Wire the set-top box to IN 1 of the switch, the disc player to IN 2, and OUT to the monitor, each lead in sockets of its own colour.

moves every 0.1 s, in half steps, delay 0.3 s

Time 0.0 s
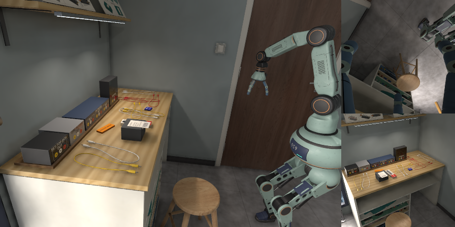C522 R659597606500600500511500401142t500418647i571541647m429541647e697496538

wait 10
R500504500
R500512500e500512500
R500524500e498524498
R502534500e498536498
R500542500e496540500
R500552500e492544501
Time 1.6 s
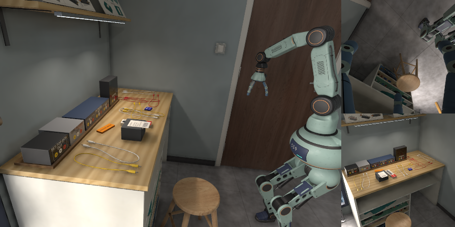C522 R659600606500600500511500401142t500418647i571541647m429541647e697499538

R498552500e492544501
R498544500e494542497
R500540500e494542495
R500540500e492542495
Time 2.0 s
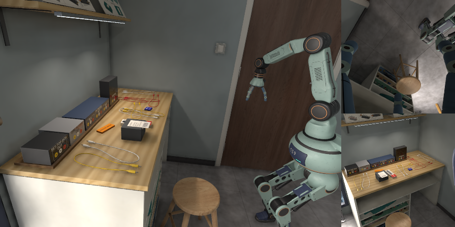C522 R659611606500600500511500401142t500418647i571541647m429541647e695508538

R498542500e492544497
R498540500e492544495
R500540500e491544493
R500540500e491544493
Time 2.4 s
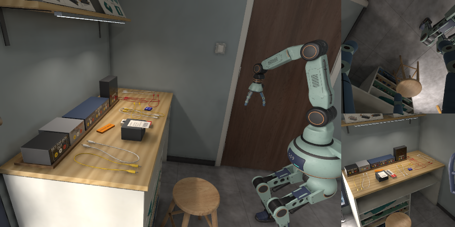C522 R659620606500600500511500401142t500418647i571541647m429541647e694517537

R500540500e491544493
R500540500e491544493
R500540500e489544493
R500536500e491542493
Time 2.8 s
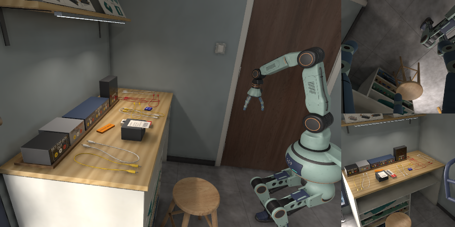C522 R659629606500600500511500401142t500418647i571541647m429541647e692527536

R500536500e490540495
R502538500e492538495
R502532500e495536493
R502520500e497526494
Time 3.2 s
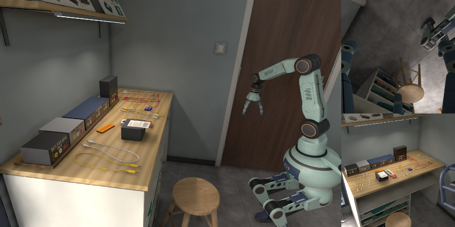C522 R659637606500600500511500401142t500418647i571541647m429541647e690537534

R502508500
hold
hold
hold
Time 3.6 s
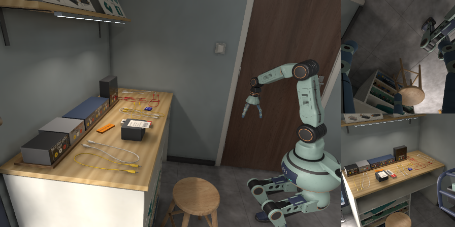C522 R659642606500600500511500401142t500418647i571541647m429541647e689542533

hold
R483494488498522496500t500511500i491495500m509495500
R466484475495544491500t500512500i490494500m510494500
R455478466493558489500t500511500i491495500m509495500
R449474463491566489500t500507499i491495499m509495499
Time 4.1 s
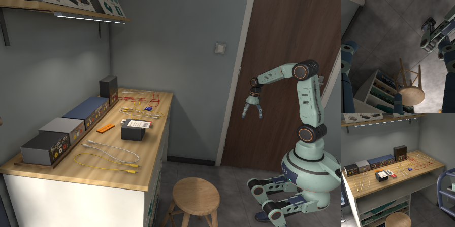C522 R659642606500600500509500400142t500419647i570541647m430541647e689542533

R447474463489570491500t500506500i491495500m509495500
R449474463487570493500t500505500i491495500m509495500
R449474463486570495500t500506500i490494500m510494500
R449474461486570497500t500507500i490494500m510494500
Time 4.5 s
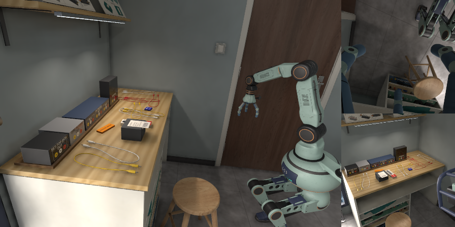C522 R649637598507600493464495407116t500433647i557533647m443533647e686543533

R449474461484570499500t500508500i490494500m510494500
R451474461484570501500t500508500i490494498m510494498
R449474463484570501500t500508500i490494494m510494494
R451474461486570503500t500508500i490494490m510494490
